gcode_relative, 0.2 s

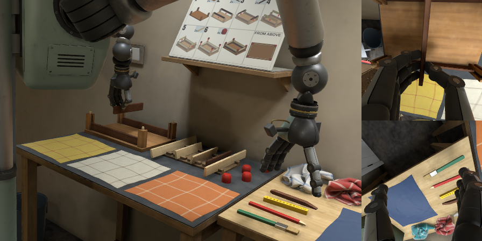R 508 -380 168, 0 0 -100, 0 100 0, 126, tips 0 -75 145, 23 74 147, 0 74 147, -23 74 147. L 396 486 146, 10 20 -98, 41 -90 -14, 2, tips 0 12 144, 23 -9 146, 0 -8 146, -23 -8 146. Base. Camera -138 -969 480, 48 85 -24, 88 -47 9

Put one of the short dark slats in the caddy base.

T1 G91 G1 X0.0 Y0.3 Z0.1
T2 G91 G1 X-10.3 Y27.1 Z-0.4 A-0.2 B0.1 C0.0 S0.0
